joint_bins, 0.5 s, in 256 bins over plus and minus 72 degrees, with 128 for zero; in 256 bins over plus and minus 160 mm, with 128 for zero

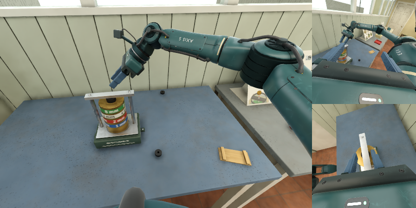R joints 98 14 -94 62 -47 59 -51, 564 78 290, -1 73 -69, 100 1 -1, 40. L joints 18 54 60 134 -48 87 1, 239 271 491, 50 -85 -16, -86 -50 -3, 110. Torso joints 458. Base. Head -8 40. Camera 113 -12 546, 76 -11 -64, -14 -99 0

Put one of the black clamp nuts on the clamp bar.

128 127 128 126 128 129 127 93 128 128 127 127 127 128 127 255 128 148 136 128 128 128
